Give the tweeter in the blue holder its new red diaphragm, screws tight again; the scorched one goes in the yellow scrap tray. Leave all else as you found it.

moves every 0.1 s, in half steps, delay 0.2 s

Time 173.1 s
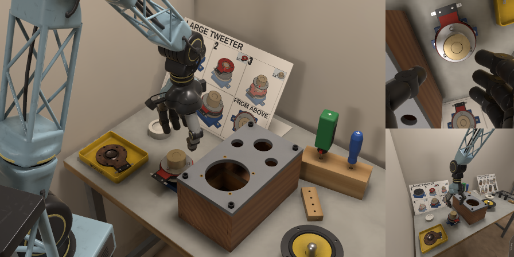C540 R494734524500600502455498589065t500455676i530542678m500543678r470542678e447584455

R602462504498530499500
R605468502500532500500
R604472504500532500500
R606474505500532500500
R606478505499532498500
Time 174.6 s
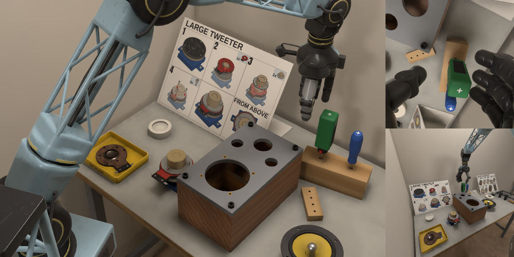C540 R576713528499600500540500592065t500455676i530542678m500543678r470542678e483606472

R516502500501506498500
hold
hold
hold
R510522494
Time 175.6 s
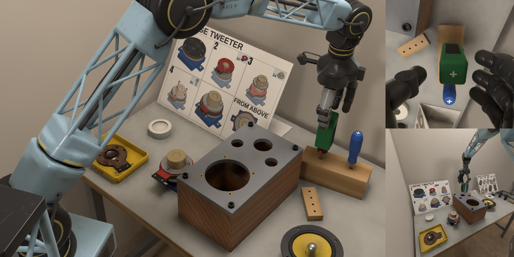C540 R588723527500600500549500587065t500455676i530542678m500543678r470542678e492614475

R499556498
R498534499
R500518500
hold
hold
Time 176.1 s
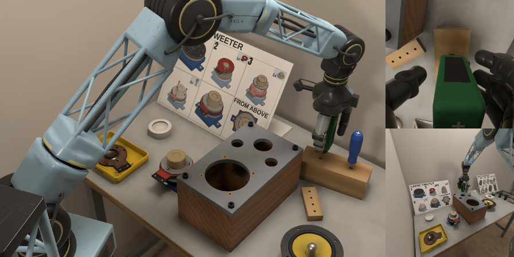C540 R587741527500600500549500587065t500455676i530542678m500543678r470542678e496620478

hold
Rt500512500i500488500m500490500r500488500
Rt500518501i500491502m500491502r500491502
Rt500520500i500491502m500483497r500491502
Rt500520498i500490501m500483496r500490501
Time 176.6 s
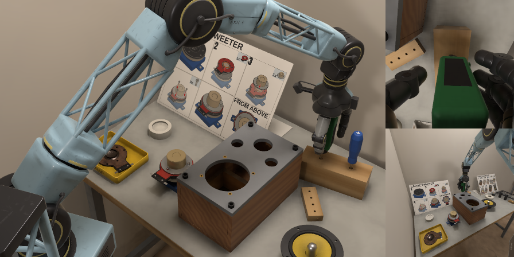C540 R587742527500600500549500587061t500457676i530540678m500541678r470540678e496620478

Rt500521496i500488499m500483495r500488499
Rt500523494i500487499r500488499
Rt500524492i500487497m500483495r500490498
Rt500525492i500486497m500482495
Rt500523492m500480495
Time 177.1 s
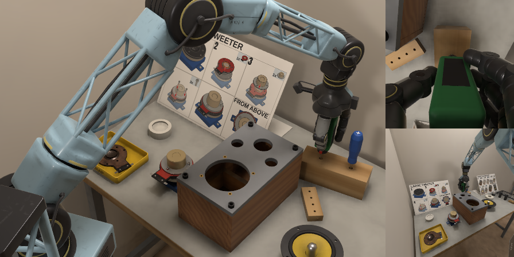C540 R587742527500600500549500587036t500474677i530526680m500534678r470523679e496620478

Ri500487497
Ri500491497m500478494r500499500
hold
R499496502
R499474502
R499446502
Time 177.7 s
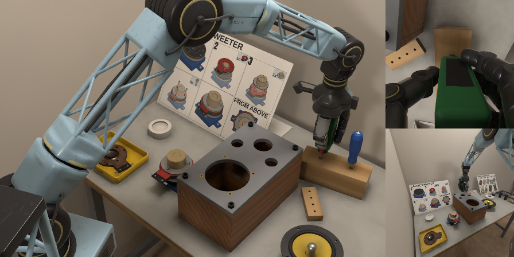C540 R587742526500600500549500587035t500477677i530523680m500536679r470517678e496620478

R500418500
R498404499
R499410498
R496430493500494500500
R484462473500476500500
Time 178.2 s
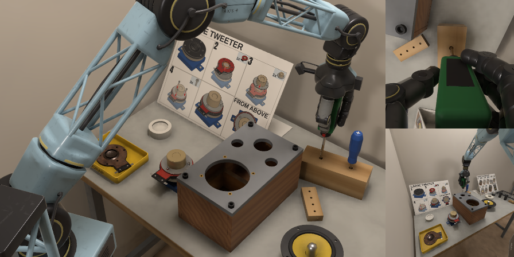C540 R587722527501600500549500587035t500477677i530523680m500536679r470517678e491613475

R469488451500458500500e474462464
R455502426502442501500
R445508418502430501500
R443510411502426501500
R443510411500424500500
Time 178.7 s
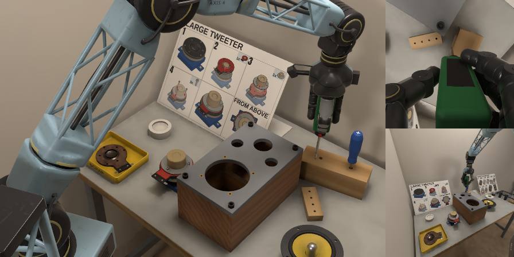C540 R580719515501600501516499599035t500477677i530523680m500536679r470517678e486605467

R443510411500424500500
R443512411499426502500
R445516416501428502500
R452522423502434501500
R465534445500454500500
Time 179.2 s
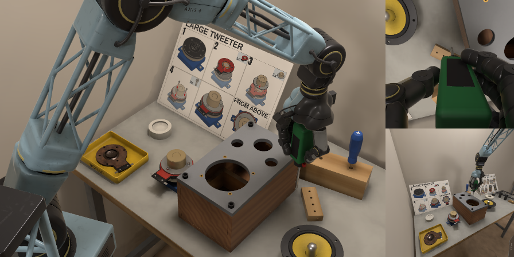C540 R564723491500600503448498586035t500477677i530523680m500536679r470517678e477593448

R477542467499474502500
R491544487499488502500
R499532496
R498514499
hold
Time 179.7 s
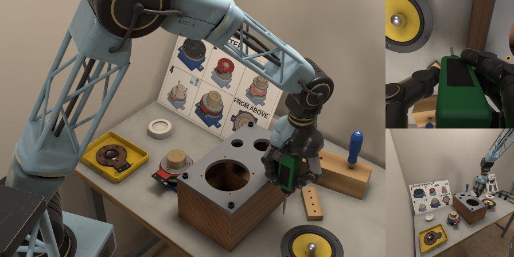C540 R558733480499600503425497566035t500477677i530523680m500536679r470517678e476591440

R500498500
hold
R499498502
R497498503
R492498506
R492498506
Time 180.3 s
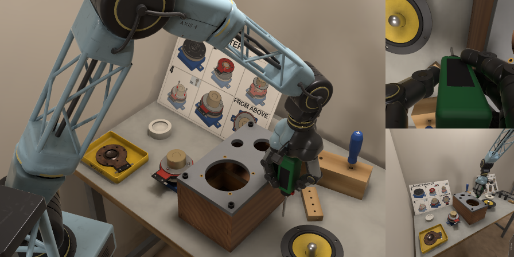C540 R557734480499600503425497566035t500477677i530523680m500536679r470517678e477592441

R492496506
R492496506
R492498508
R492498508
R492498506
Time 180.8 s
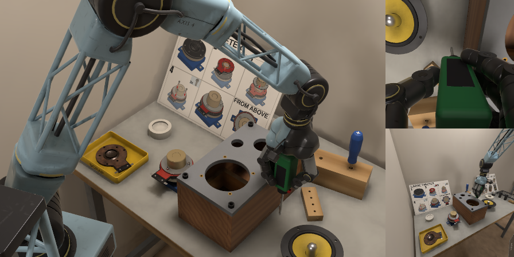C540 R555734482499600503425497566035t500477677i530523680m500536679r470517678e476592441

R492496506
R490498508
R489498510
R490496508
hold
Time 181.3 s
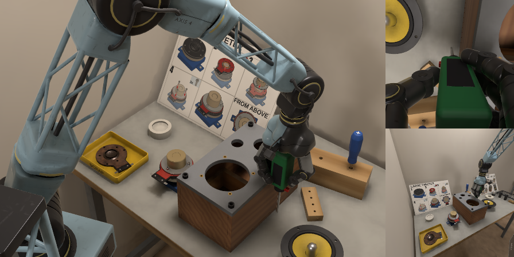C540 R553734484499600503425497566035t500477677i530523680m500536679r470517678e475591442

R498498501
hold
hold
R505494495
R511488488
R517470484
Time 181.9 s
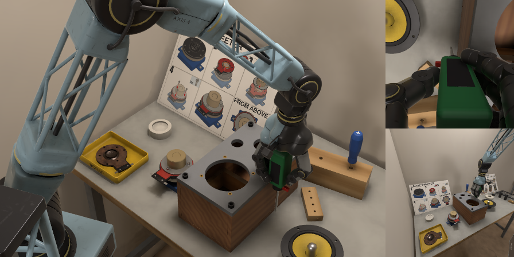C540 R553734485499600503425497566035t500477677i530523680m500536679r470517678e474591442

R517454484
R511440490
R503432497
R498412501500502500500
R492396506500504500500
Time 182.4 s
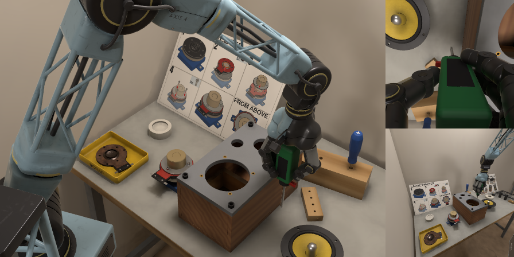C540 R556725482499600503425497566035t500477677i530523680m500536679r470517678e472589440

R473396518500514500500
R452410533499526502500
R430432548499536502500
R417454557500542500500
R409474563500546500500
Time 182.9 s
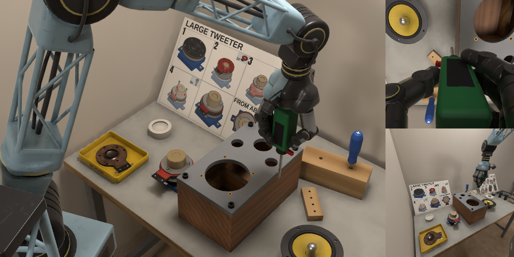C540 R550701485499600504432497573035t500477677i530523680m500536679r470517678e457583437

R407488565501548502500
R407500565501550502500
R407508565501550502500
R407514565501548502500
R407520563501548502500
